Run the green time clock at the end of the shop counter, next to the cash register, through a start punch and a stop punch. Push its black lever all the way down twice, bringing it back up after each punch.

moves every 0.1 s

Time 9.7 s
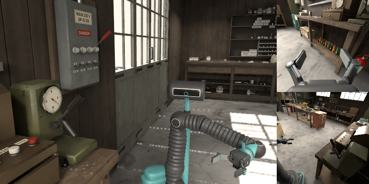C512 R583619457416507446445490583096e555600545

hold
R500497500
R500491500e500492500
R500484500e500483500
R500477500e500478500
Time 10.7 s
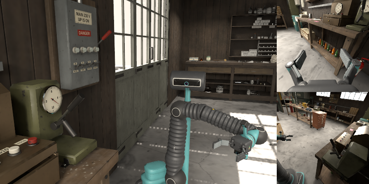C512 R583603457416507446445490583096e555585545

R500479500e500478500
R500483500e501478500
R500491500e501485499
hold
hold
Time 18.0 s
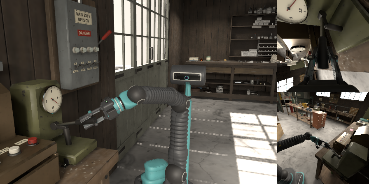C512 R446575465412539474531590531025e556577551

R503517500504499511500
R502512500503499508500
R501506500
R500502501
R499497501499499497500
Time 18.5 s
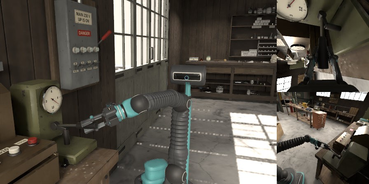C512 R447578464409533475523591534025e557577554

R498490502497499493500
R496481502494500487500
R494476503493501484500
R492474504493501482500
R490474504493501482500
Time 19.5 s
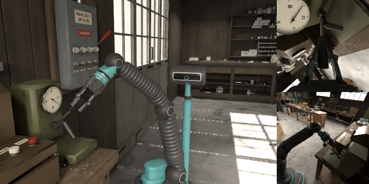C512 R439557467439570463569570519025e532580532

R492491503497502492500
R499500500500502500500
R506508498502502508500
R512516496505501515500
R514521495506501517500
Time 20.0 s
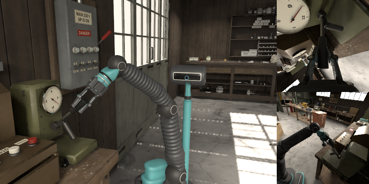C512 R440559467433566467564574520025e536579534

R513524495506500518500
R512525496506499518500
R510526497506499518500
R508526498506499518500
R506524499506499516500
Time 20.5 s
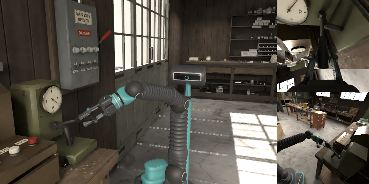C512 R446572465414544473536589529025e554577549

R504522499505499514500
R503517500504499511500
R502513500503499508500
R501507501
R500503501
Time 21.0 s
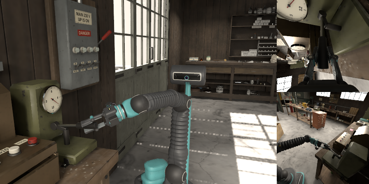C512 R447578464409532475523591534025e557577554

R499497502499500497500
R498490502497500493500
R496481503495500487500
R494476503493500483500
R492474504492501482500
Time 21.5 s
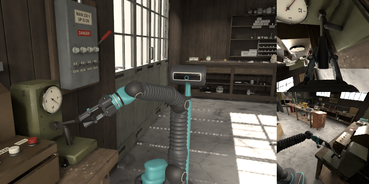C512 R445570465418549471541586529025e554577550

R490475504493501482500
R488475505493502482500
R487476505493502482500
R486479505493502483500
R487482505494502485540
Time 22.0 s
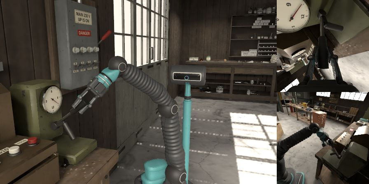C512 R439558467437569464568571519025e537579535

R489486504496502489500
R492491503497501492500
hold
hold
hold
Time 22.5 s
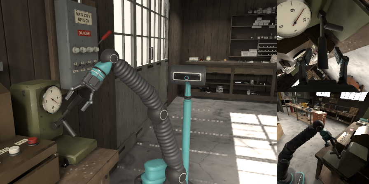C512 R437555468444574462574565516065e523583527

R500499500
hold
hold
hold
R504496503500500500531
R508491506499500501500
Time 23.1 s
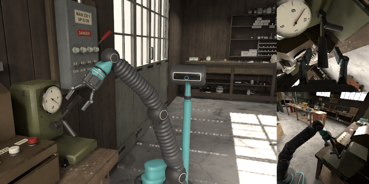C512 R437554469444573462574565516065e523583527

R515485509
R519483512499500502500
R524483515498500503500
R528482519498500503500
R530485520498500502500
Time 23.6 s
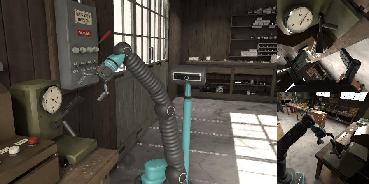C512 R449545476441570460571569514096e532580533

R529489520499500502500
R527491518499500502500
R521495514499500501500
R511498508
R504499503
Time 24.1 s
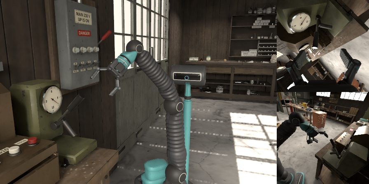C512 R459542484439568459570571513096e545577542

hold
hold
hold
hold
hold
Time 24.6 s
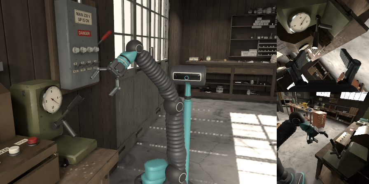C512 R459542484439568459570571513096e545577542

hold
hold
hold
hold
hold
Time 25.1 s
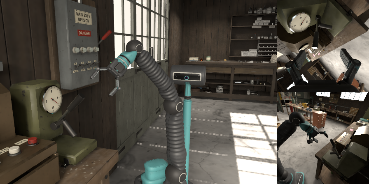C512 R459542484439568459570570513096e545577542

done
